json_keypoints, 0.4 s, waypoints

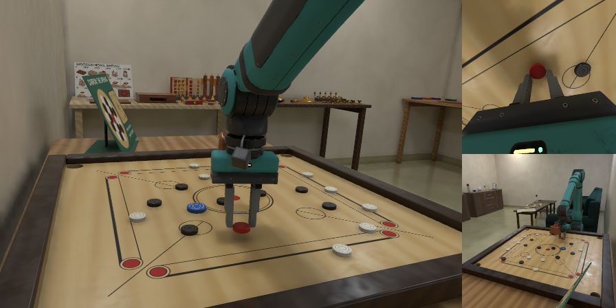R 645 -9 31, -1 0 -100, 22 98 0, 30. Base. Camera 107 215 289, 91 -34 -23, -33 -94 5
{"arm": {"points": [646.1, -8.8, 151.2, 639.9, -33.4, 31.3, 651.0, 15.6, 31.2]}, "base": [0.0, 0.0, 0.000]}

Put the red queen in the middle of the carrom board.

{"arm": {"points": [780.8, -47.8, 156.8, 775.0, -71.0, 36.8, 785.5, -24.9, 36.7]}, "base": [-0.2, 0.0, 0.000]}
